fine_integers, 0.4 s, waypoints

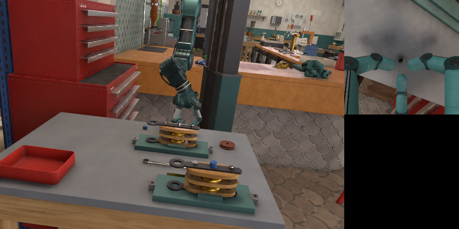R 185 338 876, 0 0 -100, 93 -37 0, 23, tips 0 -20 137, 17 10 136, -17 10 137. Base. Camera 544 1287 1277, -29 -90 -33, -96 28 10
18525,33767,87617,25944,17679,10,2255,0,-1981,13672,1685,973,13634,-1685,973,13678,0,0,0

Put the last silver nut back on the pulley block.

18410,33690,84740,26249,17205,-7,2275,0,-1973,13672,1676,968,13625,-1689,987,13672,2,0,2
